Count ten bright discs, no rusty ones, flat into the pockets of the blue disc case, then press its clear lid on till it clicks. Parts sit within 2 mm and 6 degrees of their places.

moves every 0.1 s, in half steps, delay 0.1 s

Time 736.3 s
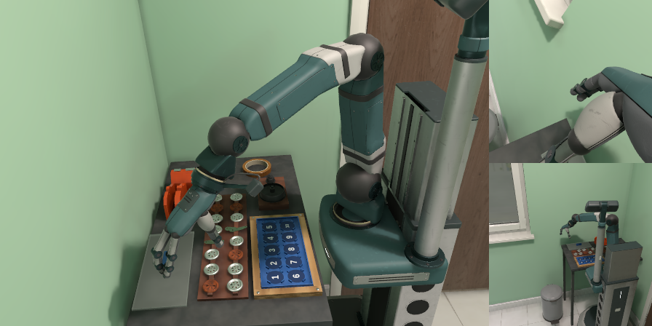C531 R469630389500600499419500441096t515488623i521606624m504606625e560561462

hold
R500498500
R500494500e500494500
R500486500e500486500
R500478500e500478500
R500474500e500472500
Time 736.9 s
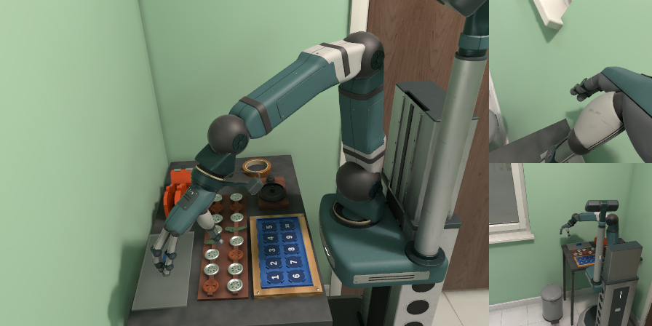C531 R469629389500600499419500441096t515488623i521606624m504606625e560559462

R500468500e500464500
R501460502e500460500
R501454502e501458502
R500450500e501458502
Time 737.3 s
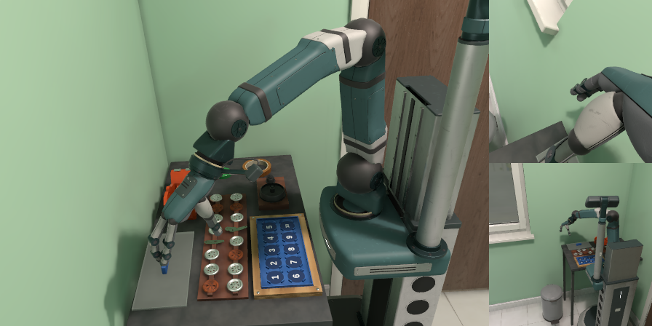C531 R469621389501600499419500441096t515488623i521606624m504606625e560552462

R500450500e500458500
R500454500e500458500
R500458500e500458500
R500460500e500458500
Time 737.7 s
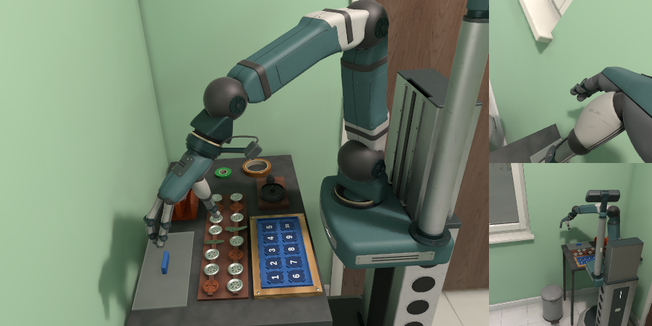C531 R469611389501600499419500441096t515488623i521606624m504606625e560543462

R500458500e500458500
R500458500e500458500
R500456500e500458500
R500460500e500458500
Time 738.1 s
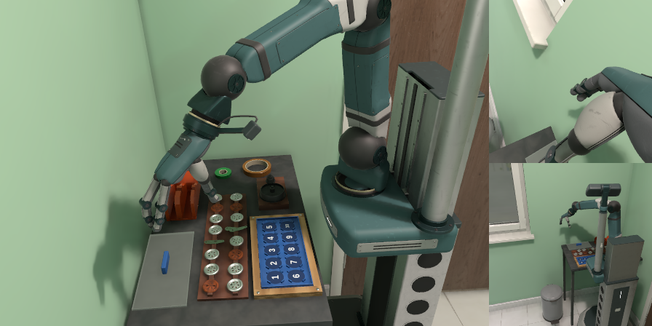C531 R469602389500600499419500441096t515488623i521606624m504606625e560534462

R500458500e500458500
R500458500e500458500
R500456500e500458500
R500458500e500458500
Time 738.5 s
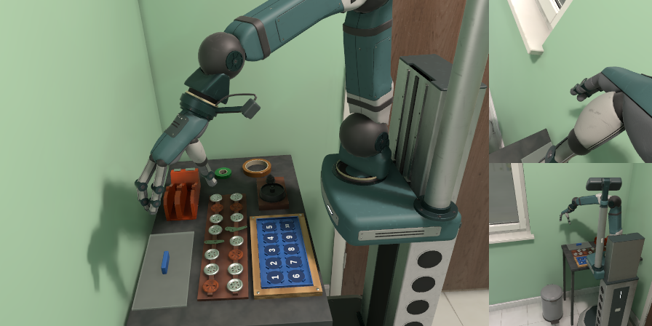C531 R469592389501600499419500441096t515488623i521606624m504606625e560525462

R500460500e500458500
R500458500e500458500
R498458501e500458500
R498460501e500458500
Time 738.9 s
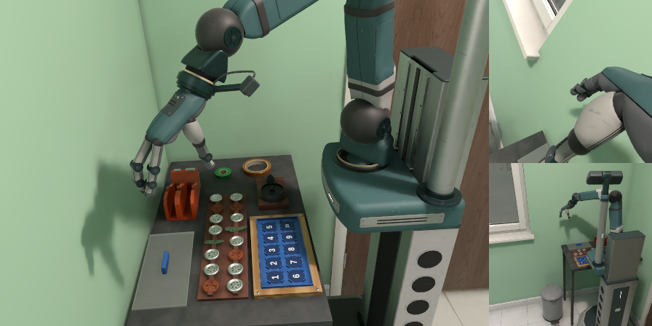C531 R469583389501600499419500441096t515488623i521606624m504606625e560516462

R500458500e500458500
R501458502e500458500
R501456502e501458502
R500458500e500458500
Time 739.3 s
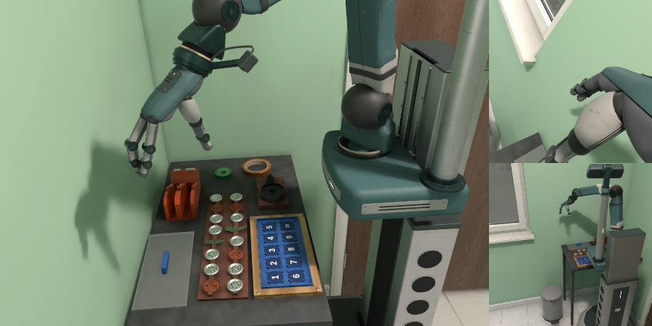C531 R469574389501600499419500441096t515488623i521606624m504606625e560506462

R500458500e500458500
R500460500e500458500
R500460500e500458500
R500458500e500458500
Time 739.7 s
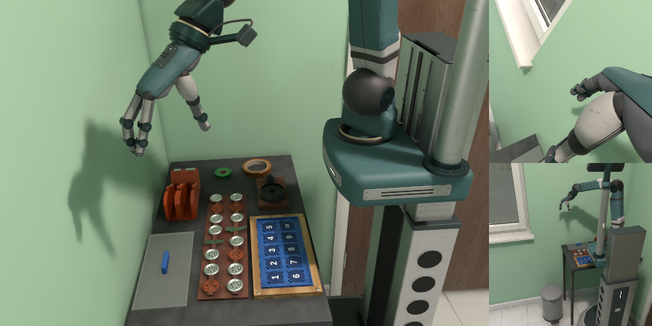C531 R469565389500600499419500441096t515488623i521606624m504606625e560497462

R500458500e500458500
R500456500e500458500
R500458500e500458500
R500460500e500458500
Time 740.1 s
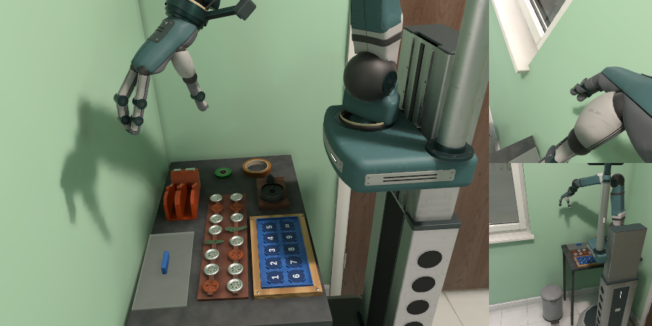C531 R469556389501600499419500441096t515488623i521606624m504606625e560488462

R500458500e500458500
R500456500e500458500
R501458502e500458500
R501460502e500458500
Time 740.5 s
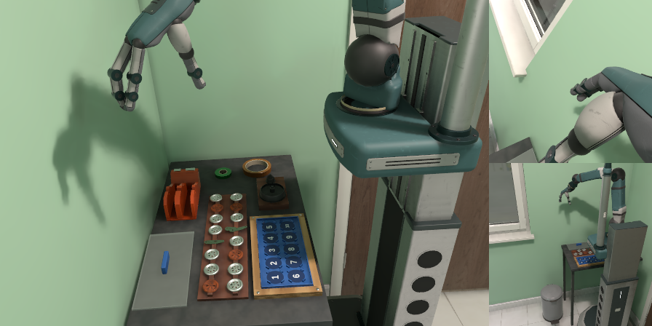C531 R469547389501600499419500441096t515488623i521606624m504606625e560479462

R500462500e500458500
R500466500e499458498
R500472500e497462499
R500480500e499474498
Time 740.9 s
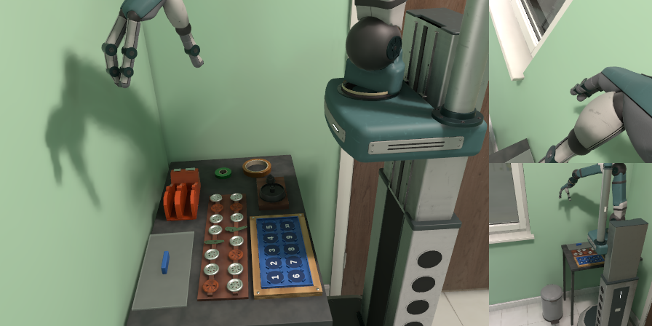C531 R469538389500600499419500441096t515488623i521606624m504606625e560470462

R500486500e500486500
hold
hold
hold
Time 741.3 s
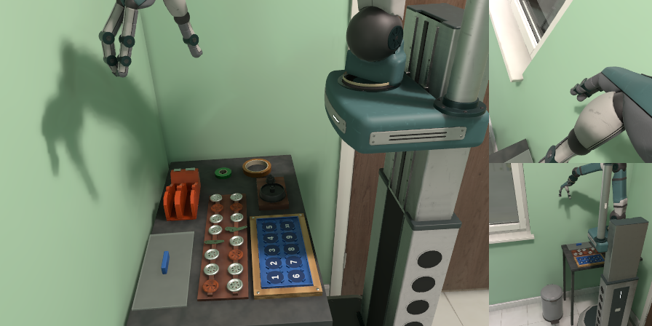C531 R469535389501600499419500441096t515488623i521606624m504606625e560466462

hold
B498500500
B489500500
B475500500
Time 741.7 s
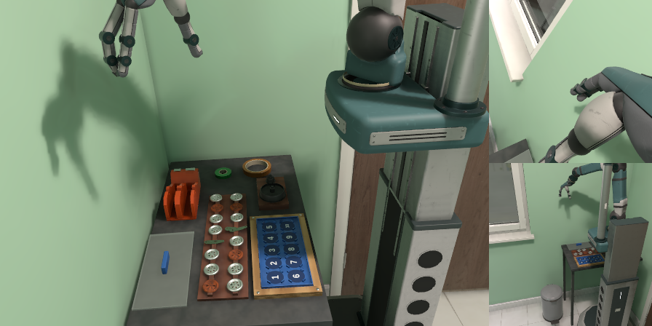C531 R470536389501600499419500441096t515488623i521606624m504606625e560466462

B461500501
R510494501 B450500501
B445500501
B444500500
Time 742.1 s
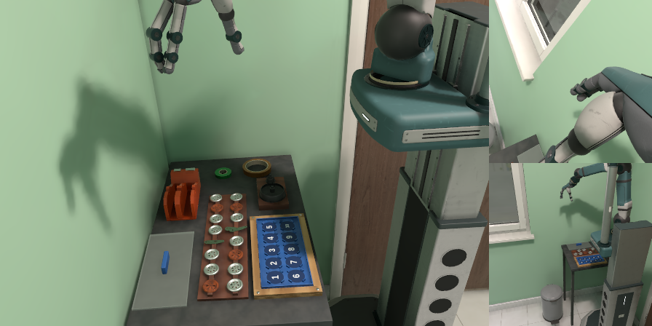C531 R488535389501600499419500441096t515488623i521606624m504606625e575466462

B449500501
B459500501
B472500500
B487500500
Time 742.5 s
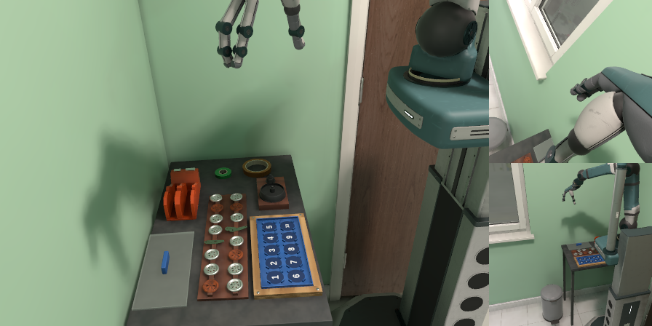C531 R510535390500600499420500441096t515488623i521606624m504606625e599466463

hold
hold
hold
hold
